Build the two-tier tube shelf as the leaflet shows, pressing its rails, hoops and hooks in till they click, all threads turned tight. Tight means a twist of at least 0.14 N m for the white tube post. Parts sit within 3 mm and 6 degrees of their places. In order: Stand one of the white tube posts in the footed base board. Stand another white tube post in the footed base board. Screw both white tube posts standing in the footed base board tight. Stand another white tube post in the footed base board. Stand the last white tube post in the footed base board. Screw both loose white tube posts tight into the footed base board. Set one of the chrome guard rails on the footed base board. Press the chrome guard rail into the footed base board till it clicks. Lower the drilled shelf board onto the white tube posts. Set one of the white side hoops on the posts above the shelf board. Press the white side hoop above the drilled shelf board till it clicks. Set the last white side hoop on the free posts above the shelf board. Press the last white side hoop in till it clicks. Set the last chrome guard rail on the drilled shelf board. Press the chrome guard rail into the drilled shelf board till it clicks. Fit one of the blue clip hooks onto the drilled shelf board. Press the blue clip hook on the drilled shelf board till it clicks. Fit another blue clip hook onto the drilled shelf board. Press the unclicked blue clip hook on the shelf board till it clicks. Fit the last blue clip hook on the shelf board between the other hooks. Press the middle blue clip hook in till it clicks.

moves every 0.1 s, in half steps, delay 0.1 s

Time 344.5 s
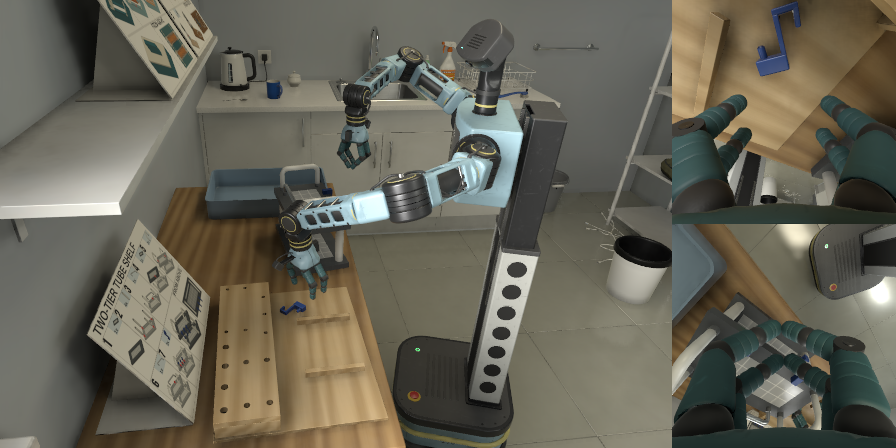C529 R517646615500600500586500449003t519489630i519508628m481509629r481490628e563578677 L486694517513599509436501577067t518541631i519458631m481458631r481542631e541608479

Rt500518490i500476485m500476485r500524485
Rt500527482i500464471m500464470r500536471
Rt500521486i500472478m500471477r500529477
Rt500514492i500480487m500479486r500521486
Rt500508496i500488493m500488493r500512493
Rt500502499i500497498m500496498r500503498
Rt500495502i500507503m500506503r500494503
hold
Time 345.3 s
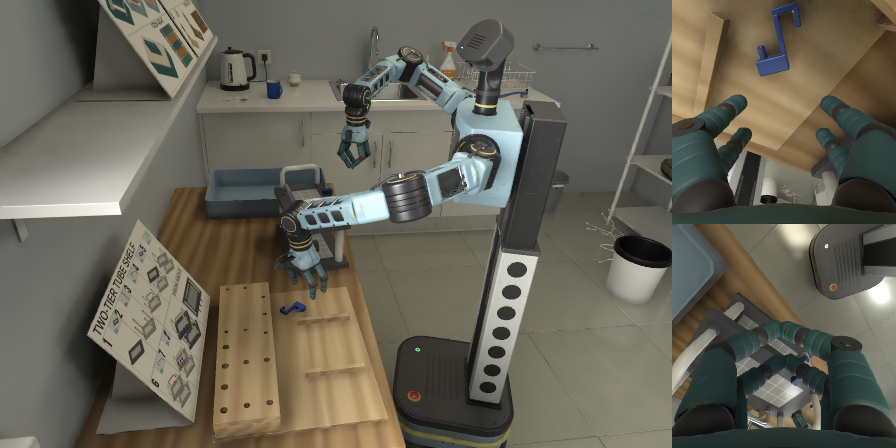C529 R517646615500600500586500449000t519491628i519503626m481506627r481494627e563578677 L486694517513599509436501577067t518541631i519458631m481458631r481542631e541608479

hold
Rt500509496i500488494m500487493r500513493
Rt500521488i500471481m500471480r500529480
Rt500526483i500465472m500465471r500535472
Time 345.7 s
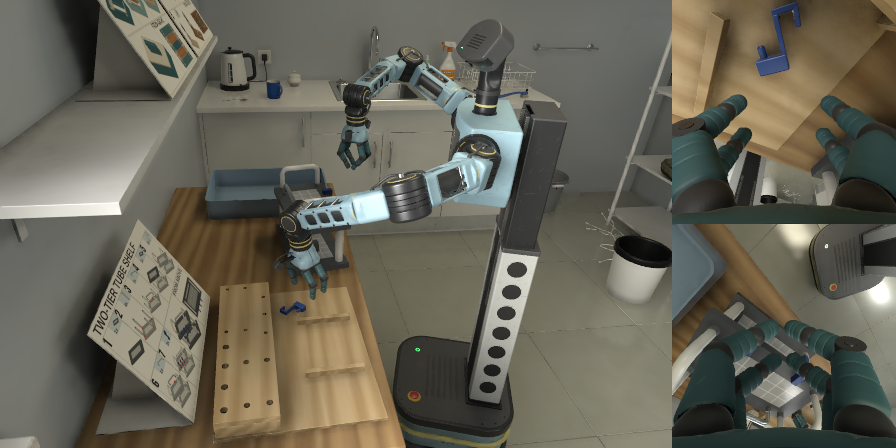C529 R517646615500600500586500449000t519492628i519504626m481506627r481494627e563578677 L486694517513599509436501577067t518541631i519458631m481458631r481542631e541608479

Rt500519489i500474481m500473480r500527481
Rt500513493i500482488m500481487r500519488
Rt500507497i500491494m500489494r500510494
Rt500500501i500499500m500498500r500501500
Rt500496503i500506503m500505503r500495503
Rt500496502
Rt500499500i500503501m500502501r500498501
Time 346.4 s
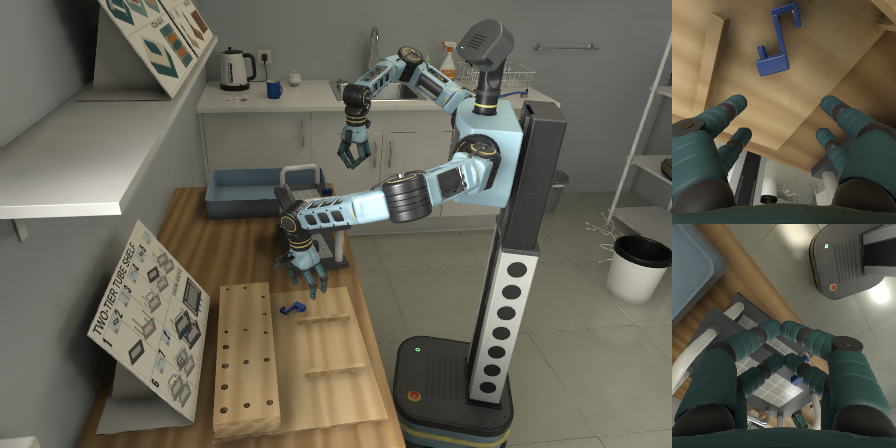C529 R517646615500600500586500449001t519489630i519507628m481508629r481491628e563578677 L486694517513599509436501577067t518541631i519458631m481458631r481542631e541608479

Rt500513493i500483490m500482489r500517490
Rt500524485i500468476m500468475r500532476
Rt500524484i500468472m500467472r500533472
Rt500518489i500475480m500474480r500526480
Rt500512493i500483488m500482488r500519488
Rt500505497i500491494m500490494r500510494
Rt500499501i500501500m500499500r500501500
Rt500495503i500507503m500506503r500494503
Rt500495502
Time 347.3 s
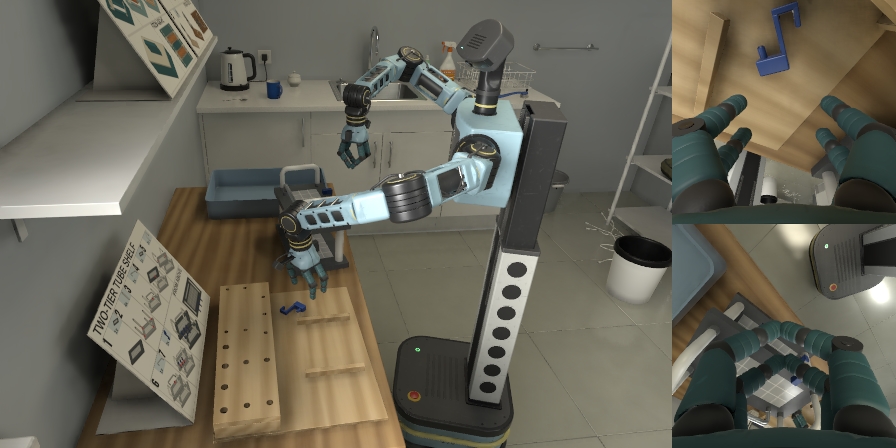C529 R517646615500600500586500449000t519491628i519504626m481506627r481493627e563578677 L486694517513599509436501577067t518541631i519458631m481458631r481542631e541608479

Rt500498501i500503502
Rt500513494i500483492m500484491r500516491
Rt500524486i500468478m500468477r500532477
Rt500525483i500466472m500466471r500534472
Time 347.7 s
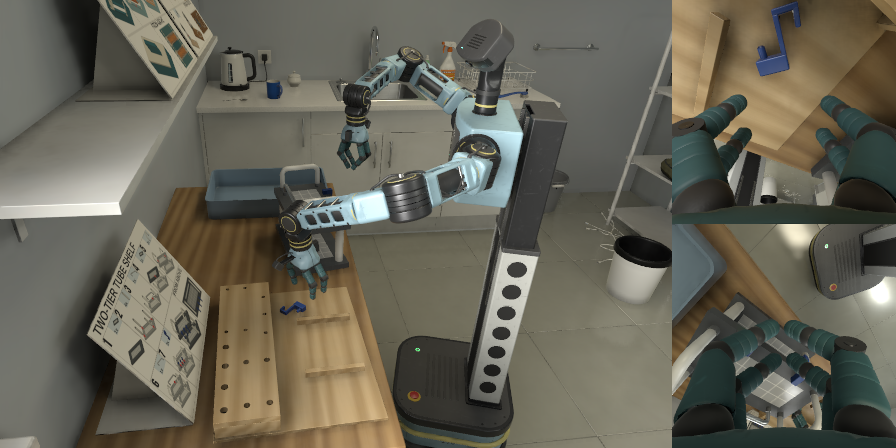C529 R517646615500600500586500449000t519493628i519504627m481505627r481494627e563578677 L486694517513599509436501577067t518541631i519458631m481458631r481542631e541608479

Rt500518489i500475481m500475481r500525482
Rt500511494i500483489m500483489r500517489 L500498500498494499500
Rt500505497i500492495m500492495r500508495 L498498493498470501500e499492502
Rt500499501i500501501m500501501r500499501 L492500481495438503500
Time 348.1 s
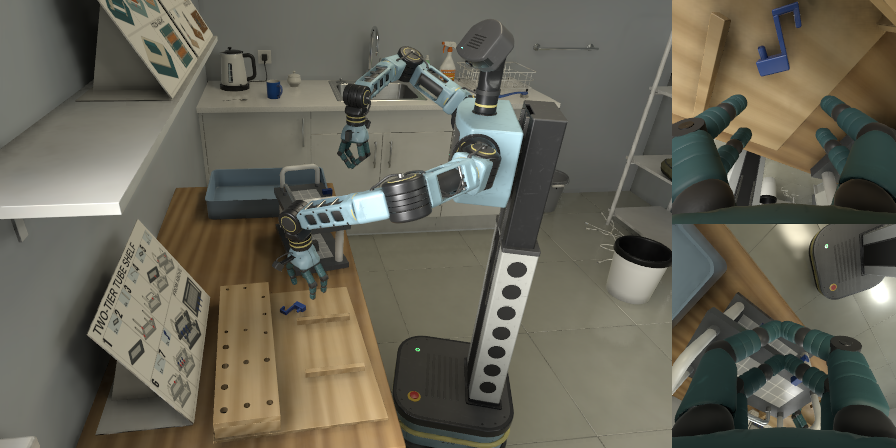C529 R517646615500600500586500449000t519492628i519503626m481505626r481495626e563578677 L486694517512599508433502574067t518541631i519458631m481458631r481542631e541608479

Rt500496503i500506503m500505503r500494503 L489500472492404506500
Rt500496502 L484502465490382506500e517508482
Ri500504501 L483502461488368505500
Rt500512494i500484491m500484491r500516491 L482504460487364503500
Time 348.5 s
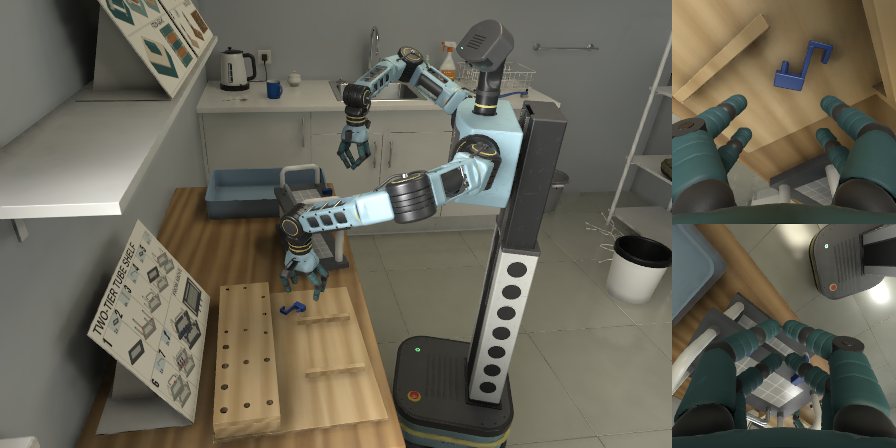C529 R517646615500600500586500449003t519488630i519508629m481509629r481490629e563578677 L483694512505599509406502533067t518541631i519458631m481458631r481542631e543608477

Rt500523486i500469477m500468477r500532477 L482504460487362501500
Rt500525483i500467472m500466471r500534472 L481502462487368501500
Rt500517490i500476482m500475482r500525482 L483502469490386499500
Rt500511494i500484489m500483489r500517489 L488500476492412500500
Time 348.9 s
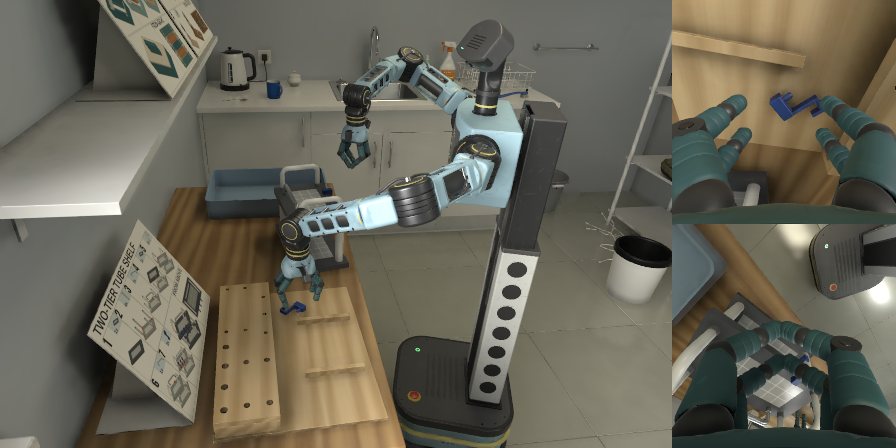C529 R517646615500600500586500449000t519493628i519502626m481504626r481495626e563579677 L480695505500600504409501459067t518541631i519458631m481458631r481542631e545609476

Rt500505498i500493496m500492496r500509496 L493500486494446498500
Rt500498501i500502501m500501501r500499501
Rt500495503i500506503m500506503r500494503
Rt500496502m500505502r500495502
